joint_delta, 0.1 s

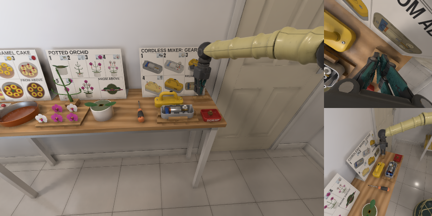R joints 120 18 49 72 -52 -72 5, 907 -92 78, 1 1 -100, 55 -84 -1, 6. Torso joints 503. Camera 136 13 515, 78 12 -61, 16 -99 0

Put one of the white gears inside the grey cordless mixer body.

R505500500500503496500498
